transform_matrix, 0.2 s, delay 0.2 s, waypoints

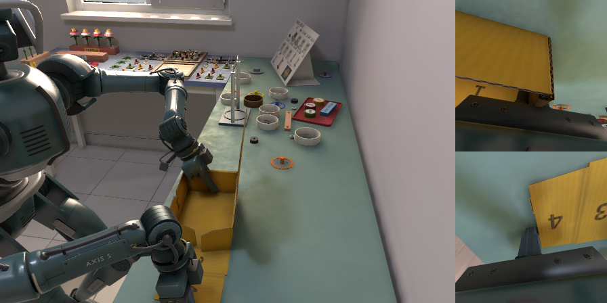R 556 -276 774, 19 1 -98, -9 100 0, 0. L 516 116 783, 51 5 -86, -9 100 0, 9. Base. Camera 721 -722 1415, -16 84 -51, 98 19 0
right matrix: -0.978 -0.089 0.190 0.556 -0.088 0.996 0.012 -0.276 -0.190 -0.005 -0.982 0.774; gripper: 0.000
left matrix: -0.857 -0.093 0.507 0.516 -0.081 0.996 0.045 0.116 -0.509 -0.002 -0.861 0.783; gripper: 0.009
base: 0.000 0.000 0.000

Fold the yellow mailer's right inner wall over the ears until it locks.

right matrix: -0.980 -0.088 0.176 0.555 -0.062 0.987 0.147 -0.269 -0.187 0.133 -0.973 0.773; gripper: 0.001
left matrix: -0.847 -0.097 0.523 0.517 -0.086 0.995 0.045 0.117 -0.525 -0.007 -0.851 0.770; gripper: 0.006
base: 0.000 -0.001 0.000
